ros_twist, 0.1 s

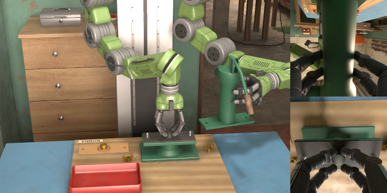R 476 54 99, 0 0 -100, -2 100 0, 6, tips 19 -10 147, 18 12 146, -18 11 146, -18 -11 147. L 471 260 235, 31 -94 -10, 95 32 -1, 51, tips 19 32 146, 18 -34 146, -18 -34 146, -18 33 146. Base. Camera 1903 -97 864, -91 4 -40, 5 100 -1

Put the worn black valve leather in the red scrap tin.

right_twist: {linear: {x: -0.001, y: 0.002, z: -0.011}, angular: {x: 0.00, y: 0.00, z: 0.00}}
right_gripper: {position: 0.000}
right_thumb: {thumb_x: 0.000, thumb_y: 0.015, thumb_z: 0.000}
right_index: {index_x: 0.000, index_y: -0.015, index_z: 0.000}
right_middle: {middle_x: 0.000, middle_y: -0.012, middle_z: 0.000}
right_ring: {ring_x: 0.000, ring_y: 0.014, ring_z: 0.000}
left_twist: {linear: {x: 0.000, y: 0.000, z: 0.000}, angular: {x: 0.00, y: 0.00, z: 0.00}}
left_gripper: {position: 0.036}
left_thumb: {thumb_x: 0.000, thumb_y: 0.000, thumb_z: 0.000}
left_index: {index_x: 0.000, index_y: 0.000, index_z: 0.000}
left_middle: {middle_x: 0.000, middle_y: 0.000, middle_z: 0.000}
left_ring: {ring_x: 0.000, ring_y: 0.000, ring_z: 0.000}
cmd_vel: {linear: {x: 0.000, y: 0.000}, angular: {z: 0.00}}
